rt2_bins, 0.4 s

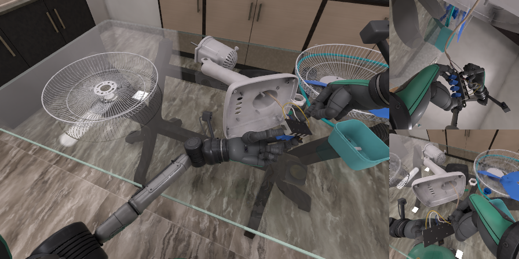R 475 -160 203, -20 53 -82, 95 -11 -30, 0, tips 21 44 80, 17 46 124, 6 44 74, -10 40 66, -22 39 60. L 430 -119 191, -13 -63 77, -33 76 56, 46, tips 12 -18 124, 26 -89 125, 5 -70 122, -10 -43 56, -22 -41 51. Camera 128 16 542, 62 14 -77, 20 -98 -2

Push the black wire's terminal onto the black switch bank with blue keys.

0 127 129 126 127 131 126 255 128 128 128 128 131 129 128 128 128 128 128 128 128 128 128 128 128 128 128 128 128 173 128 128 128 128 128 128 128 128 128 128 128 128 128 128 128
